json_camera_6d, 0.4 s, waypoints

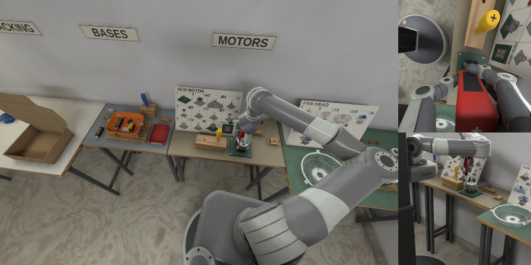R 237 19 845, 0 53 85, 2 -85 53, 35, tips 0 -23 174, 30 15 175, 0 36 179, -30 18 176. Base. Camera 911, 0 -56 -83
{"arm": {"position": [0.237, 0.019, 0.845], "rotation": [-1.000, -0.016, 0.010, 0.019, -0.848, 0.530], "gripper": 0.035, "thumb": [0.000, -0.023, 0.174], "index": [0.030, 0.015, 0.175], "middle": [0.000, 0.036, 0.179], "ring": [-0.030, 0.018, 0.176]}, "base": [0.000, 0.000, 0.000]}

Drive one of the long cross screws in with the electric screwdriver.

{"arm": {"position": [0.238, 0.013, 0.831], "rotation": [-1.000, -0.011, 0.007, 0.013, -0.849, 0.528], "gripper": 0.020, "thumb": [0.000, -0.001, 0.165], "index": [0.030, 0.015, 0.176], "middle": [0.000, 0.002, 0.168], "ring": [-0.030, 0.016, 0.176]}, "base": [0.000, 0.000, -0.001]}
